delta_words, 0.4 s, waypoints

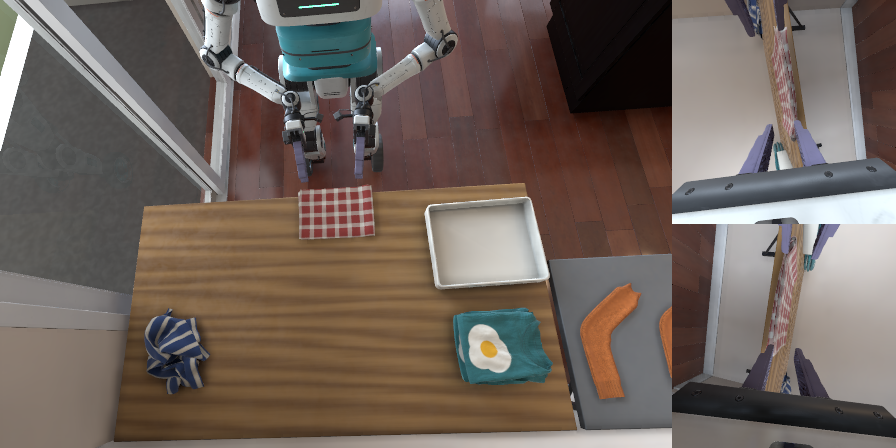R -180 1065 499, 15 17 -97, 3 -99 -17, 38. L -1 1067 507, -9 17 -98, 2 99 17, 38. Base. Camera 1899, -7 95 30, 100 7 0

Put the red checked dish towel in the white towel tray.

R left 10 down 33 tipnear 12 tipright 2 open 9 L down 32 near 1 tipnear 12 tipleft 1 open 9 B500500500
